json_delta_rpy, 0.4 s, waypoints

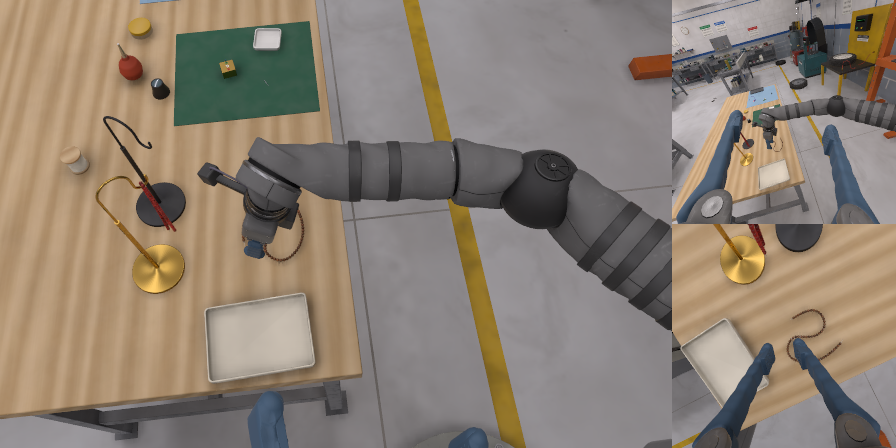R 698 35 957, 21 14 -97, 58 -81 1, 30. L 328 139 1423, 71 -64 -29, -70 -62 -36, 124. Camera 316 167 1791, 34 -27 -90, -66 -75 -3

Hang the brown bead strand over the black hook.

{"right": {"position": {"x": -21.4, "y": -20.6, "z": -63.9}, "rotation": {"roll": -7.3, "pitch": 11.6, "yaw": 14.8}}, "left": {"position": {"x": 0.0, "y": -0.1, "z": 0.0}}}
